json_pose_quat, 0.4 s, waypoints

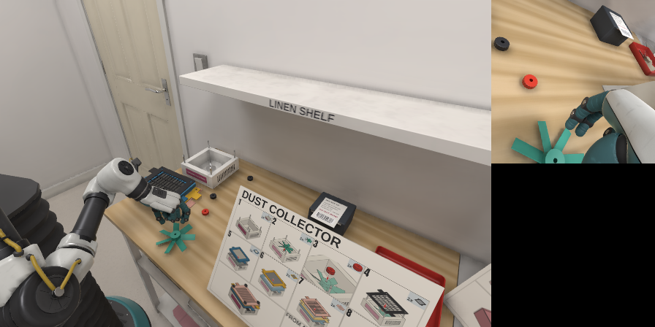R 258 -412 76, -1 -1 -100, 37 -93 1, 47, tips 15 16 125, 24 78 125, 6 78 125, -10 40 66, -21 39 59. Base. Camera -219 -768 647, 81 20 -55, 23 -97 -1
{"arm": {"position": [0.258, -0.412, 0.076], "rotation": [0.004, 0.982, 0.188, -0.008], "gripper": 0.047, "thumb": [0.015, 0.016, 0.125], "index": [0.024, 0.078, 0.125], "middle": [0.006, 0.078, 0.125], "ring": [-0.010, 0.040, 0.066], "little": [-0.021, 0.039, 0.059]}, "base": [0.000, 0.000, 0.000]}

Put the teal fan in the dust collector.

{"arm": {"position": [0.249, -0.413, 0.066], "rotation": [0.002, 0.987, 0.162, -0.001], "thumb": [0.015, 0.015, 0.125], "ring": [-0.010, 0.040, 0.065]}}
